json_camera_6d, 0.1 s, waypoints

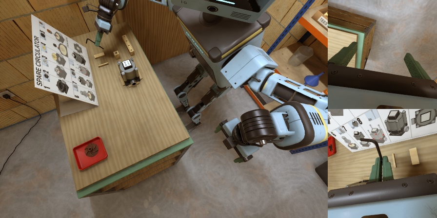R -345 -340 873, -44 77 46, -44 -63 64, 4. L 231 130 614, -3 42 91, 46 81 -36, 110. Base. Camera 838, 3 -41 -91
{"right": {"position": [-0.345, -0.340, 0.873], "rotation": [-0.784, -0.083, -0.615, -0.438, -0.627, 0.644], "gripper": 0.004}, "left": {"position": [0.231, 0.130, 0.614], "rotation": [0.887, -0.409, 0.213, 0.460, 0.813, -0.357], "gripper": 0.110}, "base": [0.000, 0.000, 0.000]}

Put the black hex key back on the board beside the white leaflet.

{"right": {"position": [-0.347, -0.339, 0.882], "rotation": [-0.915, -0.326, -0.237, -0.028, -0.535, 0.844], "gripper": 0.000}, "left": {"position": [0.231, 0.130, 0.614], "rotation": [0.888, -0.409, 0.212, 0.460, 0.813, -0.358], "gripper": 0.110}, "base": [0.000, 0.000, -0.001]}
